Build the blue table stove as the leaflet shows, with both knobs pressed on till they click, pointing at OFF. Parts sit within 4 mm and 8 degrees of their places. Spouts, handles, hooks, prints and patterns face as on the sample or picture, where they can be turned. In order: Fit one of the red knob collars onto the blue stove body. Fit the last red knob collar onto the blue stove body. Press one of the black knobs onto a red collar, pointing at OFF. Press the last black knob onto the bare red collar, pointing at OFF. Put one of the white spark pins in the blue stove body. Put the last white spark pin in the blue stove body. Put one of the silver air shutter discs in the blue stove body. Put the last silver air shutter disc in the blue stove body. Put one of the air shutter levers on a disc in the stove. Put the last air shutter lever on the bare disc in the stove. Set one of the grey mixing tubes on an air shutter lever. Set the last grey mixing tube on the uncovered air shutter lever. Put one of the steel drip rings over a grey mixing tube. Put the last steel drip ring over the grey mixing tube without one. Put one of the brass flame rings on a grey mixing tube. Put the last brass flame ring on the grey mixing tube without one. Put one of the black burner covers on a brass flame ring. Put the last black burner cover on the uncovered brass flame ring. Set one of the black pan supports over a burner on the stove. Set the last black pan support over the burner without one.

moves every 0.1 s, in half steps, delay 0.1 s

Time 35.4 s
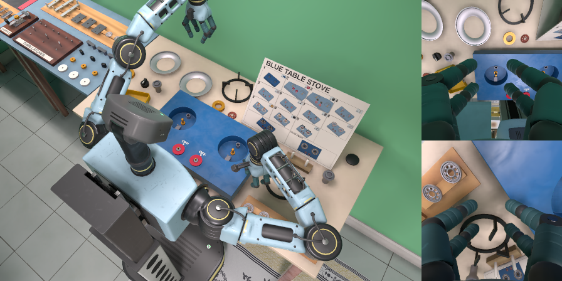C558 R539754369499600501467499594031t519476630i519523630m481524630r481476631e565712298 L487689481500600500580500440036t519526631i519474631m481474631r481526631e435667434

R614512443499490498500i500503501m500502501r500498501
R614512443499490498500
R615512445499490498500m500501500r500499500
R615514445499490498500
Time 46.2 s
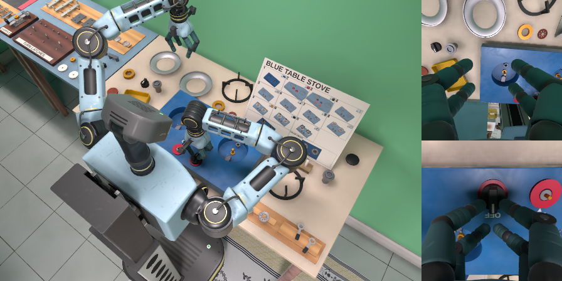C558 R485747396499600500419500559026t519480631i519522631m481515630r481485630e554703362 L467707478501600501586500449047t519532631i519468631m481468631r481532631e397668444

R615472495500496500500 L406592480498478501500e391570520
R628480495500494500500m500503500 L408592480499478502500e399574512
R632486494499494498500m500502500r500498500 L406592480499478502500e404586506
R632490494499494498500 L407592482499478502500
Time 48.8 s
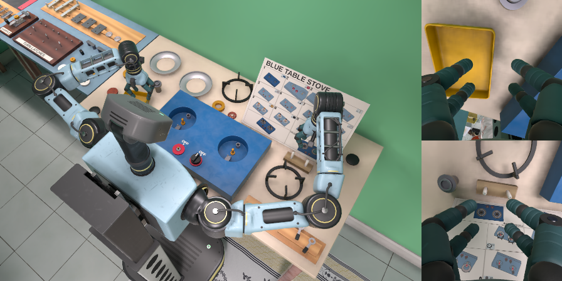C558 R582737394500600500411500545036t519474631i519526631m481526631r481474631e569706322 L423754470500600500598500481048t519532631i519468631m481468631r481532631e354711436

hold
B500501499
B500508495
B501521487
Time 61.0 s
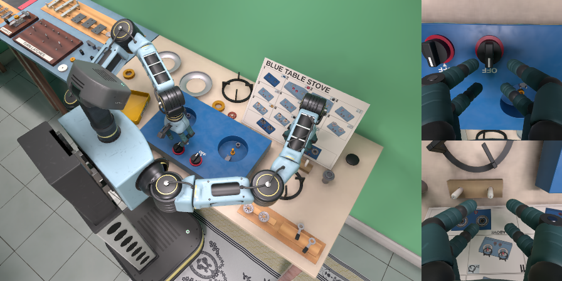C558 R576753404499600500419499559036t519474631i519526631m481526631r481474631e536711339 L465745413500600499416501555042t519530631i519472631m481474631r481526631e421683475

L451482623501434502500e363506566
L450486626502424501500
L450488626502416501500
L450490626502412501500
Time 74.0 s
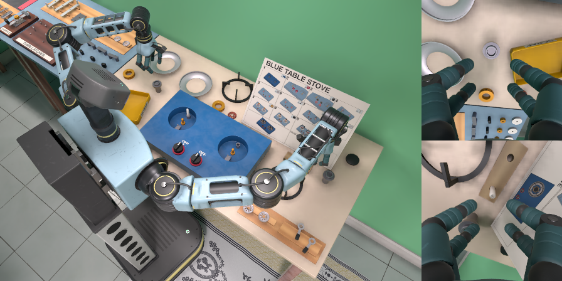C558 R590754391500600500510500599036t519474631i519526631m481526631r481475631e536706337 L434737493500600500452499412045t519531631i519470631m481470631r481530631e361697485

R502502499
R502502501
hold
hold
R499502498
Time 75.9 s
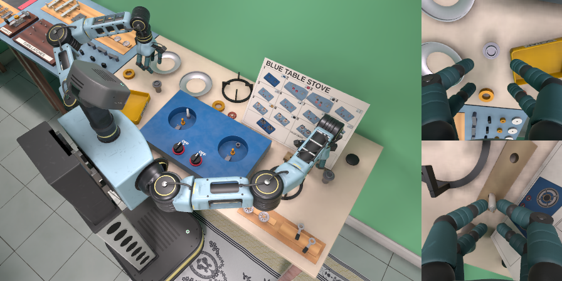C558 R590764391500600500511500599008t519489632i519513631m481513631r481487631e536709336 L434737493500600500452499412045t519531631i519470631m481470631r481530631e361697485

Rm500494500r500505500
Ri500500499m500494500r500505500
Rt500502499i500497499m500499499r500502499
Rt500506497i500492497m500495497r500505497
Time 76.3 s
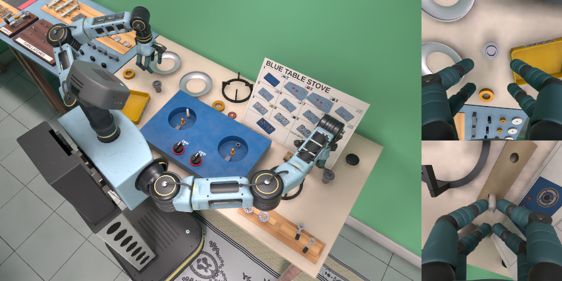C558 R590764391500600500511500599008t519489632i519513631m481507632r481492631e536709336 L434737493500600500452499412045t519531631i519470631m481470631r481530631e361697485

Rt500509496i500487495m500491495r500509495
R501498498t500510496i500485494m500488494r500512494
R501476498
R499450498r500510495
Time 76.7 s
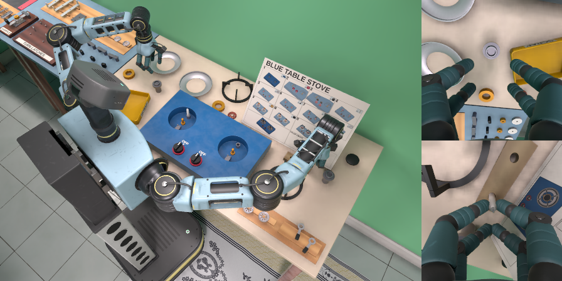C558 R590764391500600500511500599005t519491631i519512631m481506630r481494630e536708336 L434737493500600500452499412045t519531631i519470631m481470631r481530631e361697485

R496420499
R484404503
R452416514
R420436524
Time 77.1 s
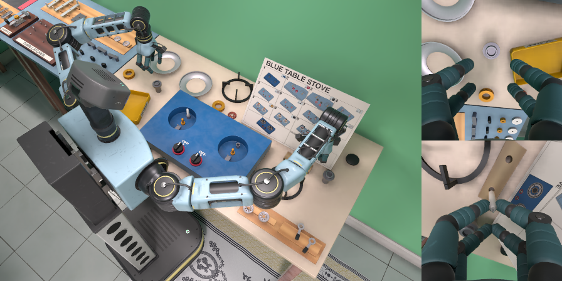C558 R588750392500600500511500599005t519491631i519512631m481506630r481494630e536703335 L434737493500600500452499412045t519531631i519470631m481470631r481530631e361697485

R395456532
R385464535
R381470536e497484490
R379472536e498484501
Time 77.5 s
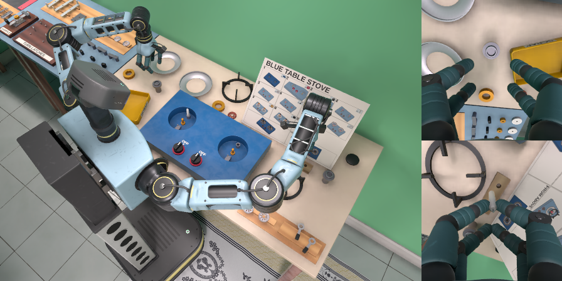C558 R573742397501600500511500599005t519491631i519512631m481506630r481494630e535702331 L434737493500600499452499412045t519531631i519470631m481470631r481530631e361697485

R379474536e498482509
R379476536e499484519
R379476536e499480532
R379478536
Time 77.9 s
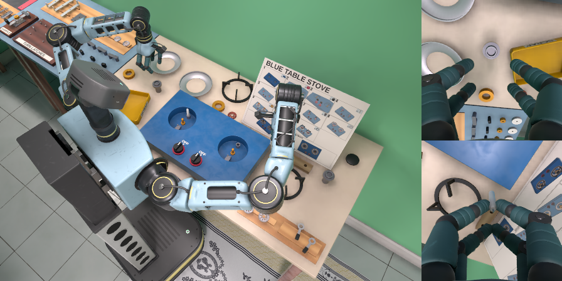C558 R552737404501600500511500599005t519491631i519512631m481506630r481494630e535700329 L434737493500600499452499412045t519531631i519470631m481470631r481530631e361697485

R377486537
R383502535
R418542525
R455582511
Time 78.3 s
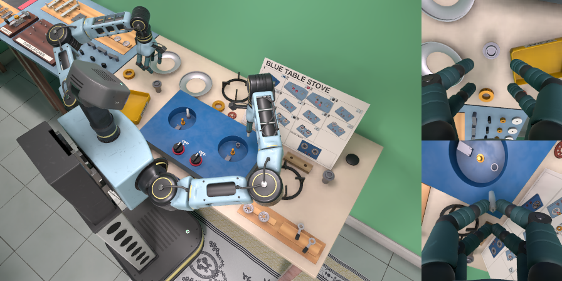C558 R532734410501600499511500599005t519491631i519512631m481506630r481494630e535697334 L434737493500600500452499412045t519531631i519470631m481470631r481530631e361697485

R484596503e505526511
R497584497
R499552496
hold
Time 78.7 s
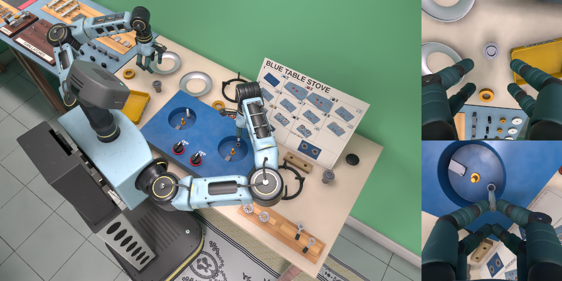C558 R526748412500600499511501599005t519491631i519512631m481506630r481494630e536702335 L434737493500600500452499412045t519531631i519470631m481470631r481530631e361697485

hold
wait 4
R501502496
hold
hold
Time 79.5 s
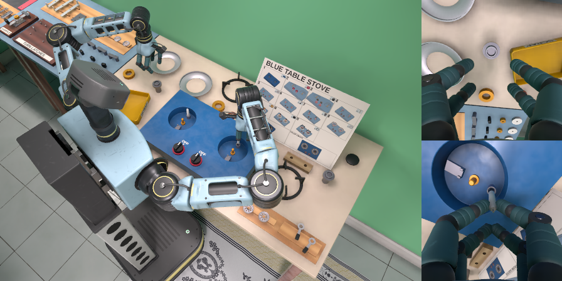C558 R526750412500600500511500599005t519491631i519512631m481506630r481494630e536703335 L434737493500600500452499412045t519531631i519470631m481470631r481530631e361697485

hold
R501510496506500498500
R500518494508500500500
R500524494508500500500
R498524494
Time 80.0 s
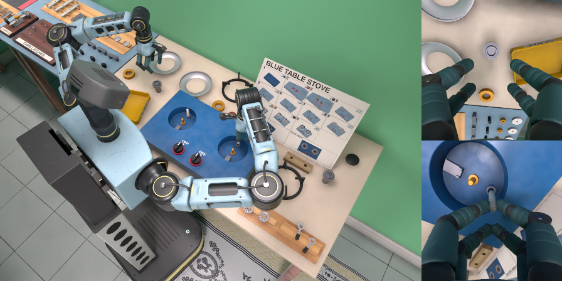C558 R526752412500600502511498599005t519491631i519512631m481506630r481494630e536704332 L434737493500600500452499412045t519531631i519470631m481470631r481530631e361697485

R499522496
R499522496
R499522498
R501520498
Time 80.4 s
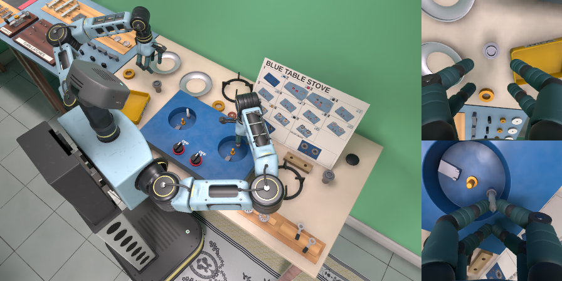C558 R526756412500600504511496599005t519491631i519512631m481506630r481494630e536705332 L434737493500600500452499412045t519531631i519470631m481470631r481530631e361697485

hold
R501506496
hold
hold
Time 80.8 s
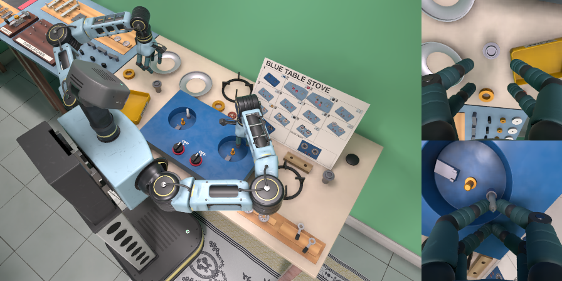C558 R526757412500600504511496599005t519491631i519512631m481506630r481494630e536706332 L434737493500600500452499412045t519531631i519470631m481470631r481530631e361697485

hold
R501504498t500506498i500488495m500492496r500508496
R501506498t500502500i500496499m500497499r500503499
Rt500499500i500501500m500501500r500499500
R499500498t500497500i500504500m500503500r500497500
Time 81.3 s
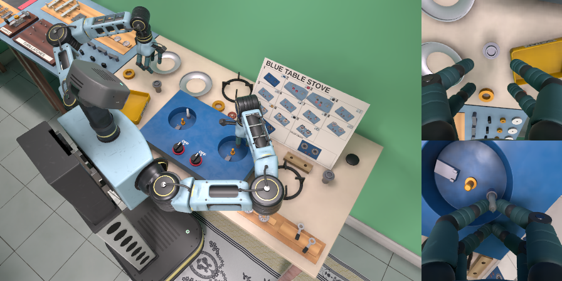C558 R526758412500600504511496599005t519490631i519512631m481506630r481494630e536706332 L434737493500600500452499412045t519531631i519470631m481470631r481530631e361697485

R499476498t500495500i500505500m500505500r500495500
R502450491t500482499i500517499m500518500r500482500
R508442458500502500500t500481500i500516500m500521501r500479501
R516452420500504500500t500486500i500512500
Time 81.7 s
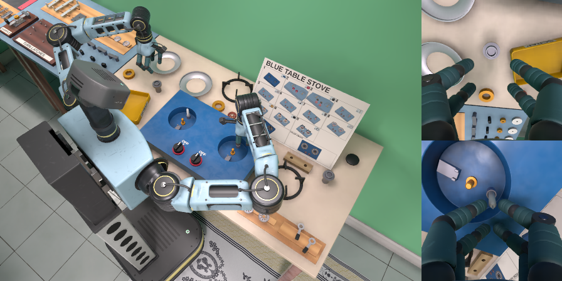C558 R526752411500600504511496599026t519480631i519522631m481516631r481484630e536704330 L434737493500600499452499412045t519531631i519470631m481470631r481530631e361697485

R525474388498508501500
R529494372498512501500m500505500r500495500
R529508368496514501500
R529516366496516501500
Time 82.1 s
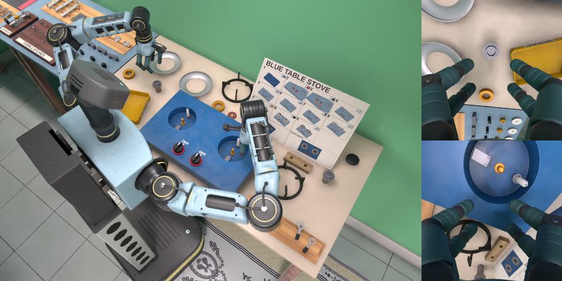C558 R530748393501600504516496599043t519470631i519530631m481529631r481471631e531706311 L434737493500600499452499412045t519531631i519470631m481470631r481530631e361697485

R529520366496516501500
R529522366496516501500
R529526366496516501500
R529530366494516502500e424520421
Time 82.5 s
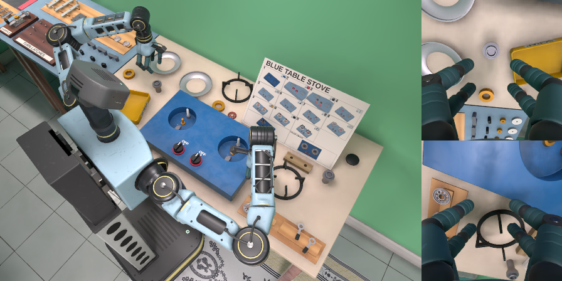C558 R535751371500600503525497597044t519470631i519530631m481530631r481470631e519709291 L434737493500600499452499412045t519531631i519470631m481470631r481530631e361697485

R528536370496516501500e422524429 Le491510498
R528542377496514499500
R523548401
R516552428496506501500
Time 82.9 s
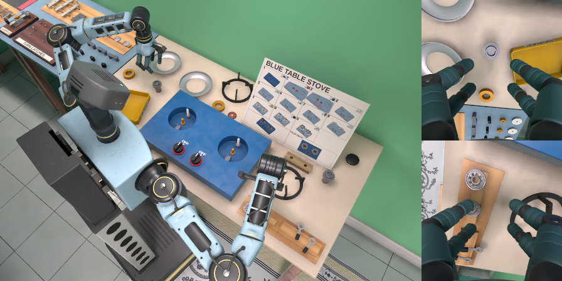C558 R540756349500600501534499594044t519470631i519530631m481530631r481470631e504713279 L434737493500600499452499412045t519531631i519470631m481470631r481530631e361697485

R509538460
hold
R502508491
hold
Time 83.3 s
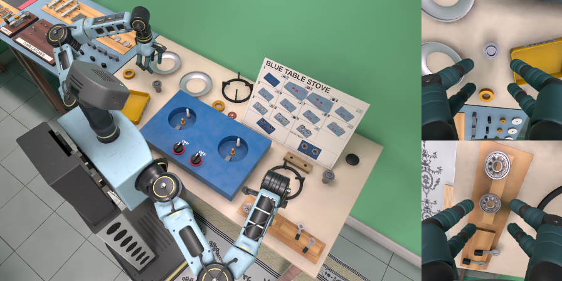C558 R542762342500600500535500594044t519470631i519530631m481530631r481470631e501713277 L434737493500600499452499412045t519531631i519470631m481470631r481530631e361697485

hold
hold
hold
R500504500
hold
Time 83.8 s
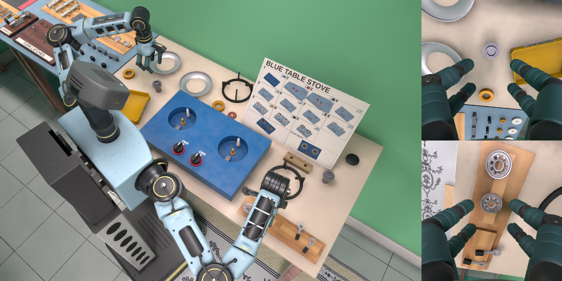C558 R542762342500600499535501594044t519470631i519530631m481530631r481470631e501713277 L434737493500600500452499412045t519531631i519470631m481470631r481530631e361697485

hold
hold
R501514496502514499500t500505500i500495500m500495500r500505500
R499524496502524499500
R498538494502524499500t500505500i500495500m500495500
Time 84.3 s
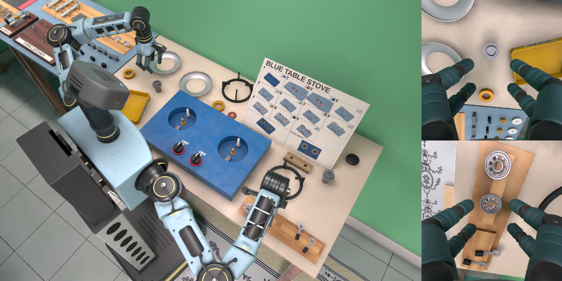C558 R542763342500600500539500592040t519472631i519528631m481528631r481472631e501713277 L434737493500600500452499412045t519531631i519470631m481470631r481530631e361697485

R499544496500518500500t500505500i500494500m500495500r500505500
R499540496t500505500i500494500m500495500r500505500
R499530498t500505500i500494500m500495500r500505500
R501518498t500505500i500494500m500495500r500505500
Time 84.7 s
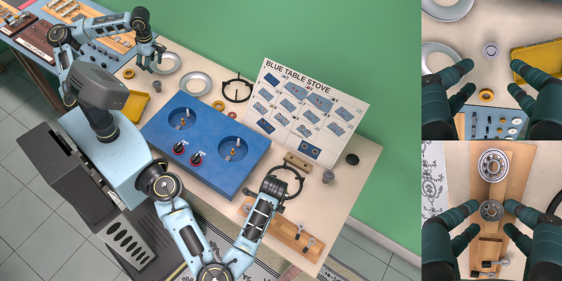C558 R541770342500600500548500588027t519478631i519522631m481523631r481477631e500713277 L434737493500600500452499412045t519531631i519470631m481470631r481530631e361697485

Rt500505500i500494500m500495500r500505500
Rt500505500i500494500m500495500r500505500
Rt500505500i500494500m500495500r500505500
Rt500505500i500499500m500495500r500505500
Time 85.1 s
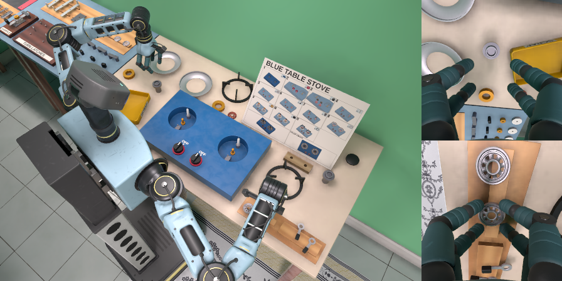C558 R541771342500600500548500588016t519484631i519517632m481517631r481483631e501713277 L434737493500600500452499412045t519531631i519470631m481470631r481530631e361697485

Rt500505500m500495500r500505500
Rt500506500i500500499m500495500r500505500
Rt500506500m500494500r500505500
Rt500506499m500493499r500505500
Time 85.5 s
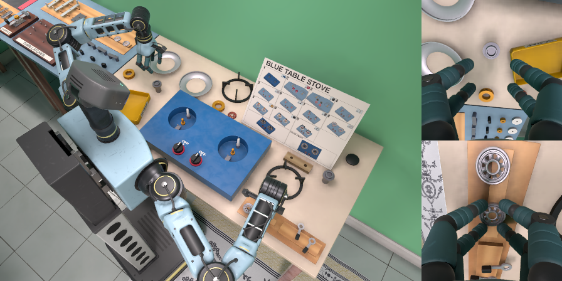C558 R541771342500600500548500588011t519489632i519517632m481514632r481487631e500713277 L434737493500600500452499412045t519531631i519470631m481470631r481530631e361697485

Rt500501499m500498499r500505500
Rt499503499i500498500m500496499r500501500
Rt499506498i500493498m500491496r500506497
Rt499509496i500489496m500485494r500510495
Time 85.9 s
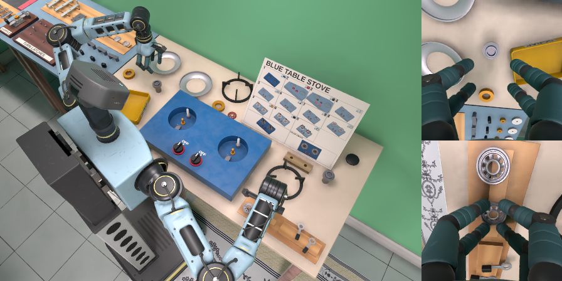C558 R541771342500600500548500588007t519491632i519515631m481514632r481490631e500713277 L434737493500600500452499412045t519531631i519470631m481470631r481530631e361697485

R499500498t499510496i500487495m500482493r500513494
R499478498t499510495e502508501
R498450501m500483493
R483428520
R465422544
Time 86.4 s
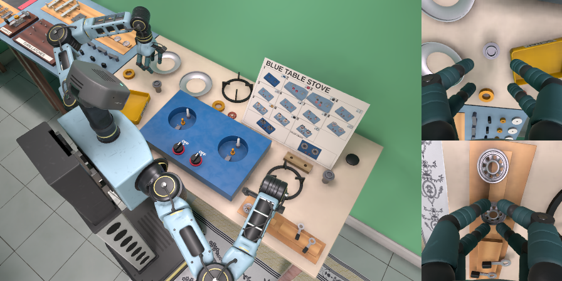C558 R541765342500600500548500587007t519491631i519514631m481514632r481490631e501714277 L434737493500600500452499412045t519531631i519470631m481470631r481530631e361697485

R444436571500500500500
R433452589
R424468600
R420476603
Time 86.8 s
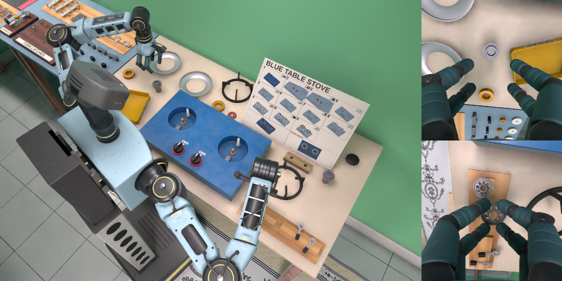C558 R532754355501600500548500587007t519491631i519514631m481514632r481490631e510712283 L434737493500600500452499412045t519531631i519470631m481470631r481530631e361697485

R418482604
R417486604
R417488604e588464626
R417488604502502501500
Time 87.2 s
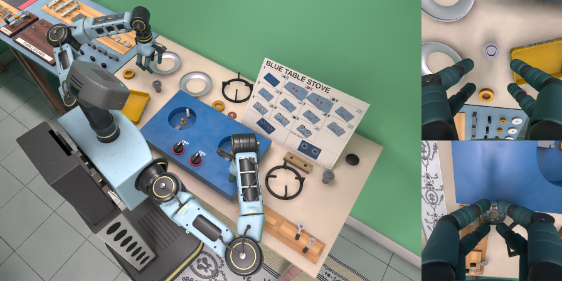C558 R519751371501600499548500587007t519491631i519514631m481514632r481490631e521709294 L434737493500600500452500412045t519531631i519470631m481470631r481530631e361697485

R417488604
R417488604
R417488604
R417488606e518460672
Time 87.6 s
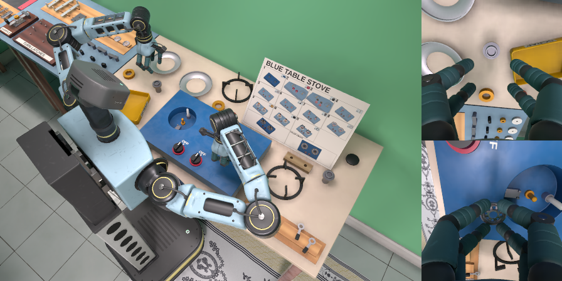C558 R503748392501600499549500587007t519492631i519514631m481514632r481490631e534701324 L434737493500600500452500412045t519531631i519470631m481470631r481530631e361697485

R415490607e501460671
R415490607
R415492607
R417494604502502501500
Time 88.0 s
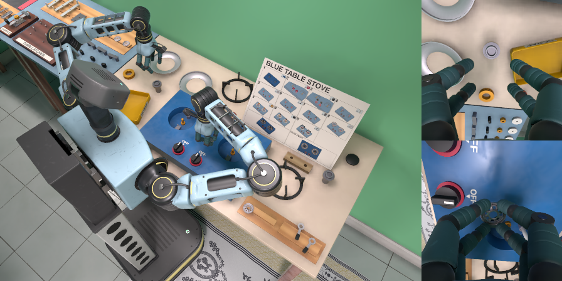C558 R489746411501600499549501587007t519492631i519514631m481514632r481490631e533696350 L434737493500600500452500412045t519531631i519470631m481470631r481530631e361697485

R417500604
R417510604e433488639
R418526602e426496629
R426544593
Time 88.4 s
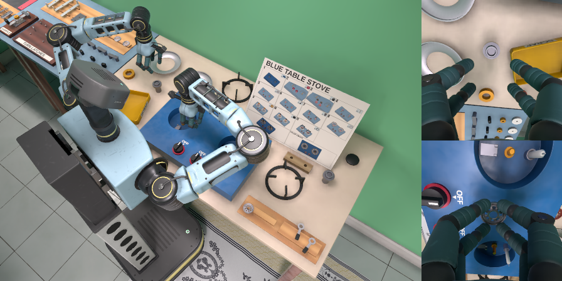C558 R475746430500600499550501587007t519492631i519514631m481514632r481490631e524694372 L434737493500600500452500412045t519531631i519470631m481470631r481530631e361697485

R445558567
R464562540
R484546517
hold
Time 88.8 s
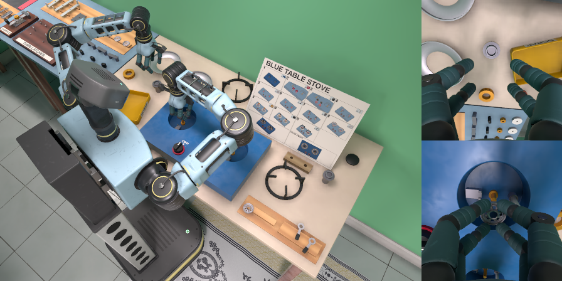C558 R466755441500600499550501587007t519492631i519514631m481514632r481490631e518698382 L434737493500600500452499412045t519531631i519470631m481470631r481530631e361697485

R498508499
hold
hold
hold
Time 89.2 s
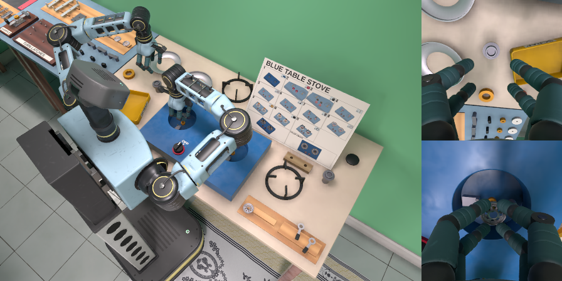C558 R465756442500600500550500587007t519492631i519514631m481514632r481490631e518698383 L434737493500600500452500412045t519531631i519470631m481470631r481530631e361697485

hold
hold
R501500496
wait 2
R500508494
R498514494
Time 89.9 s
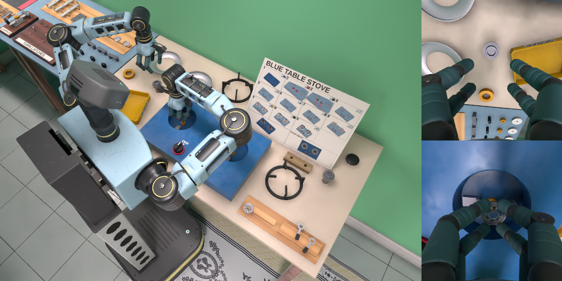C558 R465756442500600500550500587007t519492631i519514631m481514632r481490631e518698382 L434737493500600500452499412045t519531631i519470631m481470631r481530631e361697485

R498520494
R499520496
R501522496
R501522496
